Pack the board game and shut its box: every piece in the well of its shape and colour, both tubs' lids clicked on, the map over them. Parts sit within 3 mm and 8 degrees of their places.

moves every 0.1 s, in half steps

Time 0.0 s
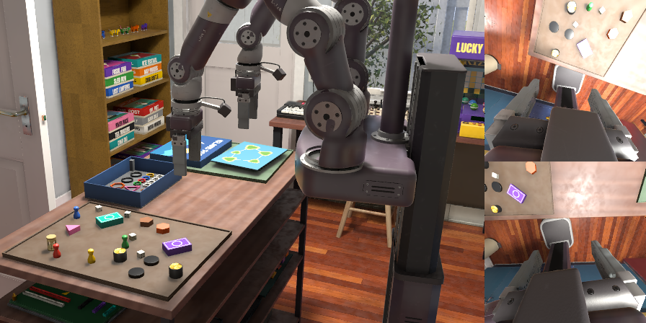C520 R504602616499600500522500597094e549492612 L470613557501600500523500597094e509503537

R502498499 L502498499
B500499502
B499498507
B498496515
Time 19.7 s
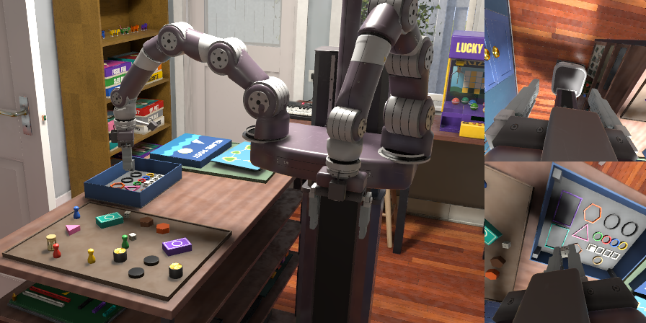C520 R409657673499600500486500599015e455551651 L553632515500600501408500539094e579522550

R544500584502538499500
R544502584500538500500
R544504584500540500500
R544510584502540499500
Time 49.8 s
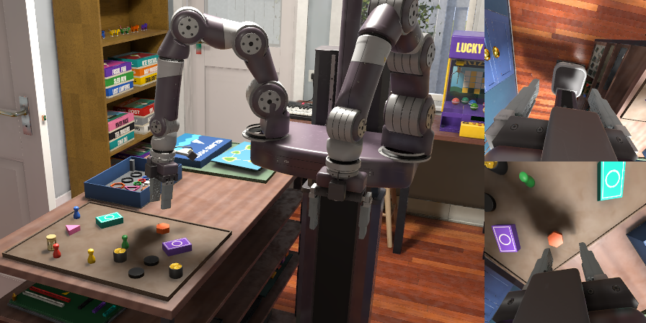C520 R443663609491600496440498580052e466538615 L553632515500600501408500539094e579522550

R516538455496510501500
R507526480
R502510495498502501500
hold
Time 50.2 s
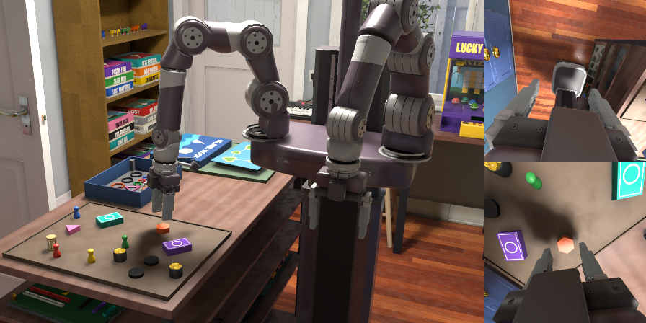C520 R444668605491599495443499582052e468544611 L553632515500600501408500539094e580522550

hold
R502510499
R502524499
R504534500
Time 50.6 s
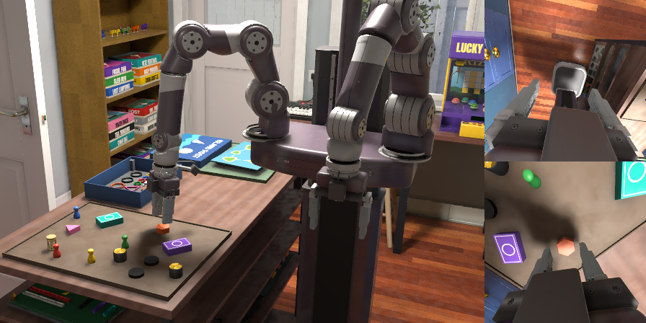C520 R444671605491599495443499582052e467546611 L553632515500600501408500539094e580522550

R503534501
R503526501
R503518501
R503510501
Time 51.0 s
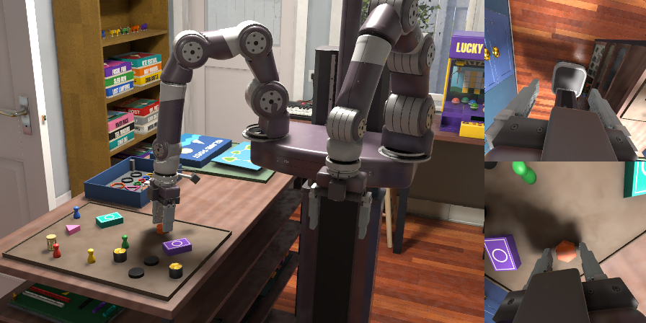C520 R444677605491599495443499582052e467552611 L553632515500600501408500539094e580522550

R503504501
R501500502
hold
hold
R503498501500500500460
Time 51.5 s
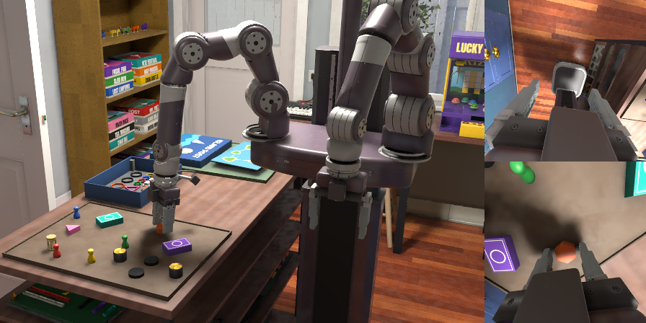C520 R444678605491599495443499582052e468553611 L553632515500600501408500539094e579522550

R503498501500500500460
R503498501500500500460
R502498499500500500490
R502498499500500500490
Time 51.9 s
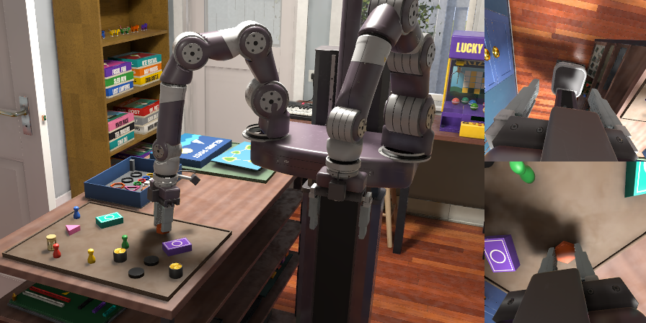C520 R444678605491599495443499582035e467553611 L553632515500600501408500539094e579522550

R503498501498500501490
hold
hold
hold
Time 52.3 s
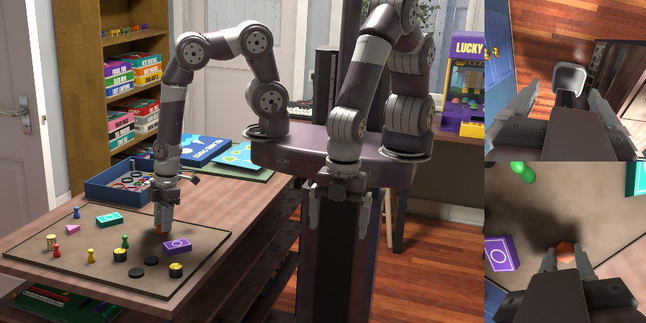C520 R444678605491599494443500582035e468554612 L553632515500600501408500539094e579522550

hold
hold
R503474501
R501448502
R496422510500502500500
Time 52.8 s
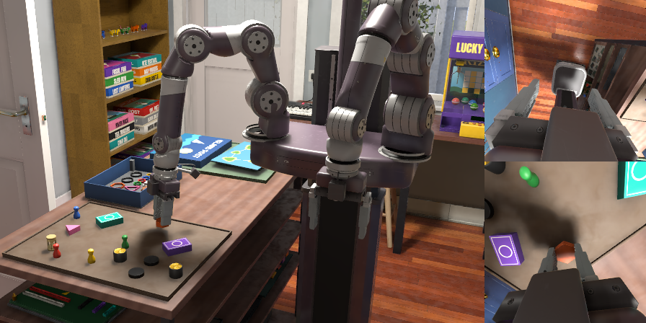C520 R444671605491599494443500582035e469549612 L553632515500600501408500539094e579522550

R488410524502504499500
R472420550502508499500
R458444573500512500500
R449470589500514500500
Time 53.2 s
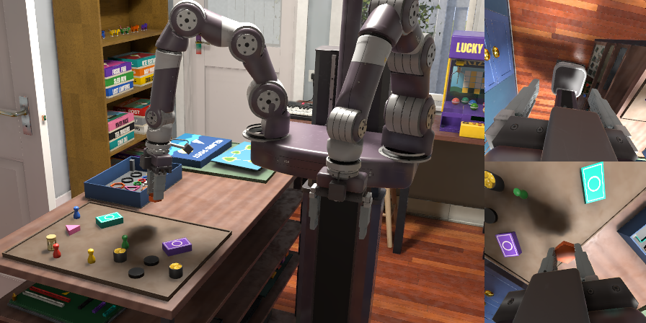C520 R437656616490599494448500585035e465534618 L553632515500600501408500539094e579522550

R446488597500516500500
R444498598503516501500
R444500598503516501500
R446498597503516501500
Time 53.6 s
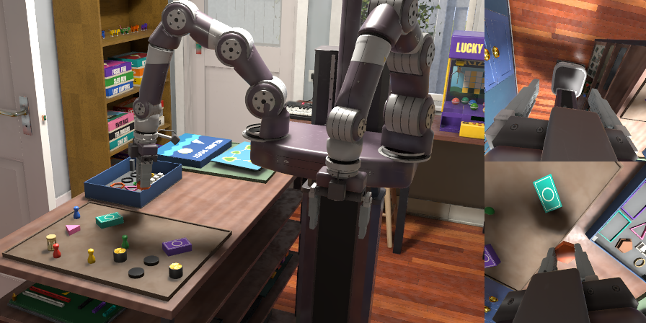C520 R425656636490599496458500591035e460535631 L553632515500600501408500539094e580522550

R444498598501516502500
R444500598501516502500
R444500598503516501500
R443500600503516501500
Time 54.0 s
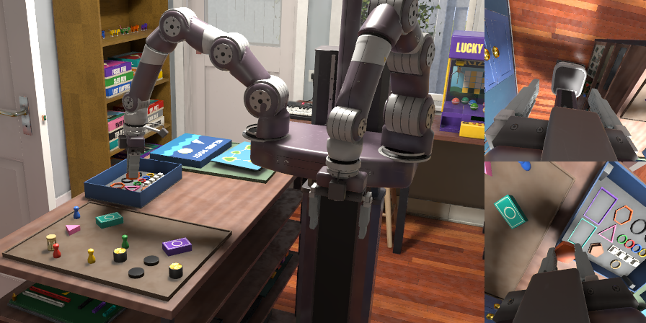C520 R414656655490599497468500595035e457541642 L553632515500600501408500539094e580522550

R442500598503516501500
R444502598501516502500
R444504598501516502500
R444512598501516502500
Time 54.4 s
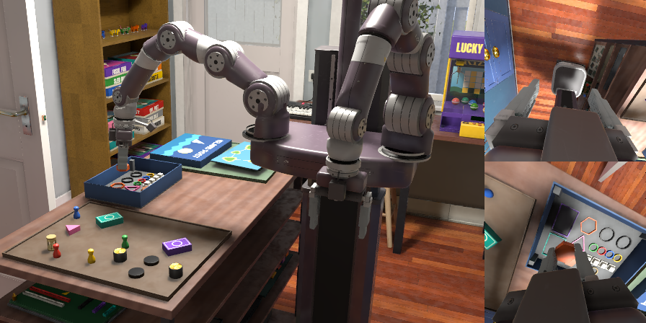C520 R402657675490599498478500598035e453551652 L553632515500600501408500539094e580522550

R448522592503514501500
R460532568503510501500
R476536542503508501500
R490524519
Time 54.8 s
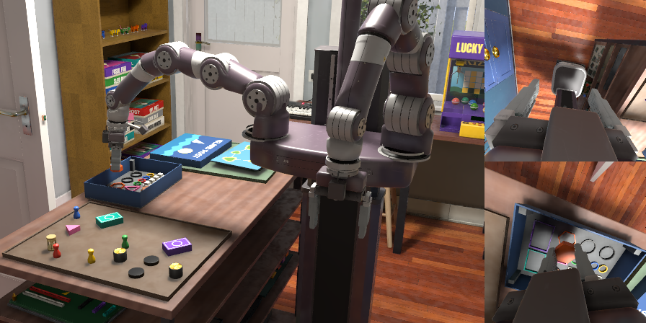C520 R394664688490600499485499599035e450566659 L553632515500600501408500539094e580522550

R499508507
R501498502501500502500
hold
R502502499
